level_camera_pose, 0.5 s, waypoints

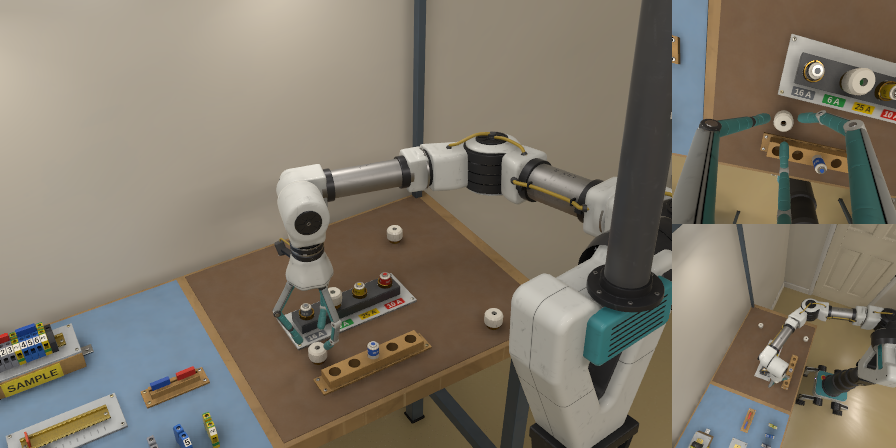R -90 1026 1051, 0 100 0, 98 0 21, 49, tips 0 -30 200, 27 16 200, -27 16 200. Base. Camera 1090, -3 59 81, 100 5 0
R478756513500600500598500521049t500500500i500500500m500500500 B500500500

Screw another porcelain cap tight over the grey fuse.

R478766512500600500597500524049i500499500
